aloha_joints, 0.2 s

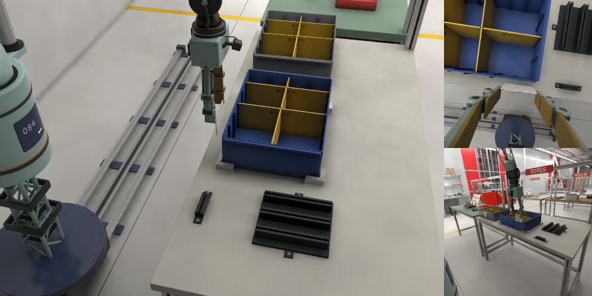R joints -8 37 113 -2 28 9, 736 90 186, 4 -1 -100, 1 -100 1, 89. Torso joints 237. Camera 1047 -994 985, -20 73 -65, 97 25 -1
[-0.136, 0.641, 1.975, -0.041, 0.488, 0.163, 0.50, 0.237]

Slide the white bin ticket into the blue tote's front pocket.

[-0.208, 0.648, 1.963, -0.010, 0.485, 0.208, 0.48, 0.237]
